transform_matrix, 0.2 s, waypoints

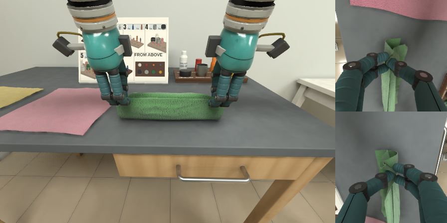R 481 -114 927, 30 -1 -95, -95 2 -30, 0, tips 0 -2 144, 12 11 147, -12 12 145. L 487 107 929, 32 0 -95, 95 -2 32, 0, tips 0 2 144, 12 -12 146, -12 -11 145. Base. Head 0 32. Camera 198 0 1061, 85 0 -52, 0 -100 0
right matrix: -0.019 -0.952 0.304 0.481 -1.000 0.018 -0.005 -0.114 -0.001 -0.304 -0.953 0.927; gripper: 0.000; thumb: 0.000 -0.002 0.144; index: 0.012 0.011 0.147; middle: -0.012 0.012 0.145
left matrix: 0.017 0.946 0.323 0.487 1.000 -0.019 0.003 0.107 0.009 0.323 -0.946 0.929; gripper: 0.000; thumb: 0.000 0.002 0.144; index: 0.012 -0.012 0.146; middle: -0.012 -0.011 0.145
base: 0.000 0.000 0.000
head: 0.002 0.551

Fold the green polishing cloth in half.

right matrix: -0.019 -0.929 0.370 0.467 -1.000 0.018 -0.005 -0.113 -0.002 -0.370 -0.929 0.916; thumb: 0.000 0.018 0.131; index: 0.012 -0.010 0.137; middle: -0.012 -0.003 0.138
left matrix: 0.017 0.921 0.388 0.472 1.000 -0.016 -0.005 0.108 0.002 0.388 -0.922 0.918; thumb: 0.000 -0.018 0.132; index: 0.012 0.005 0.138; middle: -0.012 0.005 0.138
head: 0.006 0.550
